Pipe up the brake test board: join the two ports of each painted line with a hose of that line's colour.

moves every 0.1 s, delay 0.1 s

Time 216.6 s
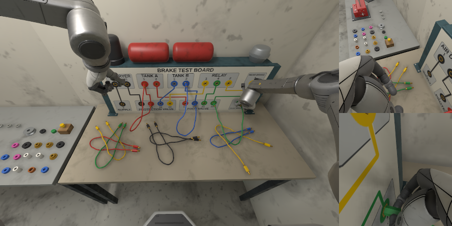C548 R621652406483580557598519502001t518538620i519562621m507548568r488546560e614551314 L449574352535583544592461500010t517468623i518430624m507453580r489457571e385493296 E499547

R499499500t501517494i503484492
Rt500499500i500499500
Ri499500500
Ri499500500
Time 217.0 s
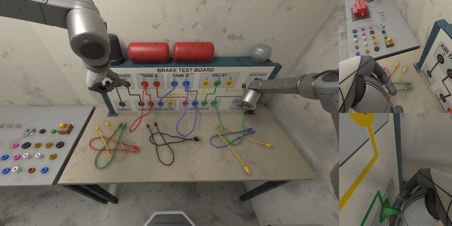C548 R621652405483580557598520502004t517536621i519564622m507548568r488546560e615550312 L449574352535583544592461500010t517468623i518430624m507453580r489457571e384493295 E499547

Rt500500499i500500499
R498499498
Rt500499500i500501500
Rt500499500
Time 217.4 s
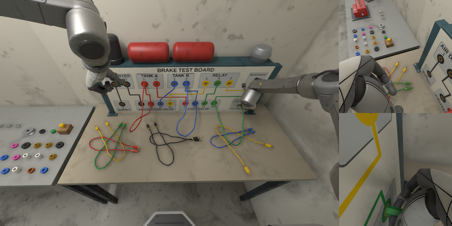C548 R621652405482580557598520502005t517535620i519565622m507548568r488546560e614550312 L449574351535583544592461500010t517468623i518430624m507453580r489457571e384493294 E499547

hold
hold
Ri500500499
Rt500501500
hold
Ri500499500
R499498498
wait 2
R499499498
R499498497i500499500 L499501499t500501500i500499500
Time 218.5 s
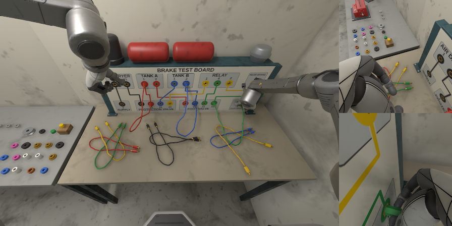C548 R620652404482580557598520502005t517536620i519566622m507548568r488546560e615550312 L449574351535583544592461500010t517468623i518430624m507453580r489457571e384493294 E499547

R501491491 L497506500500501503500
R502484484 L494515502499502507500
R502479472 L490529505499503510500
R500479461t500499501i500501501m500499503r500499503 L486541507500503511500
